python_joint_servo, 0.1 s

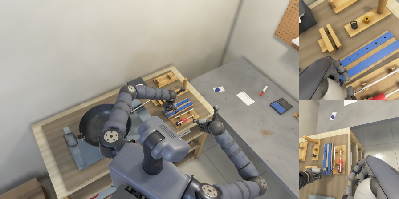R joints 58 35 -59 117 54 -76 133, 515 -1 302, 5 86 -51, 67 -41 -63, 4, tips 17 33 106, 18 61 108, 6 43 74, -10 40 66, -21 39 60. L joints 84 27 -116 65 84 -54 113, 650 186 91, -3 -50 -86, -41 -78 47, 5, tips 18 -32 107, 18 -62 108, 7 -44 74, -10 -40 66, -21 -39 60. Torso joints 774. Base. Camera -293 -186 1478, 53 32 -78, 54 -84 2
right.servo_j([1.006, 0.612, -1.025, 2.043, 0.947, -1.323, 2.324])
right.gripper.move(0.004)
right.move_thumb(0.017, 0.033, 0.106)
right.move_index(0.018, 0.061, 0.108)
right.move_middle(0.006, 0.043, 0.074)
right.move_ring(-0.010, 0.040, 0.066)
right.move_little(-0.021, 0.039, 0.060)
left.servo_j([1.460, 0.466, -2.026, 1.128, 1.470, -0.949, 1.981])
left.gripper.move(0.005)
left.move_thumb(0.018, -0.032, 0.107)
left.move_index(0.018, -0.062, 0.108)
left.move_middle(0.007, -0.044, 0.074)
left.move_ring(-0.010, -0.040, 0.066)
left.move_little(-0.021, -0.039, 0.060)
torso.move(0.774)
base.move(0.000, 0.000, 0.000)

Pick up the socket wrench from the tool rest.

right.servo_j([1.008, 0.611, -1.025, 2.043, 0.947, -1.325, 2.325])
right.move_thumb(0.017, 0.033, 0.107)
left.servo_j([1.431, 0.439, -2.026, 1.102, 1.454, -0.932, 1.998])
left.move_little(-0.021, -0.039, 0.059)
